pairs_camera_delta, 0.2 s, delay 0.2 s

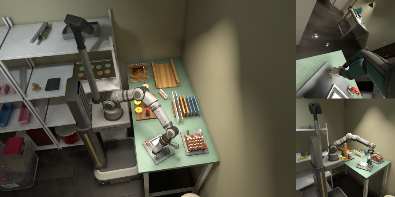R 56 365 1402, -5 57 82, -85 41 -33, 0, tips 13 30 104, 14 46 106, 6 37 55. Base. Camera 2243, -1 -64 -77

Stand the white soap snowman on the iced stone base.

position x=+0 y=-1 z=+1 rotation rx=+0.0 ry=-0.1 rz=-0.1 thumb thumb_x=+1 thumb_y=+7 thumb_z=-2 index index_x=+1 index_y=-8 index_z=-2 middle middle_x=+0 middle_y=+0 middle_z=+1 | base forward=+0 left=+0 turn_left=+0.0
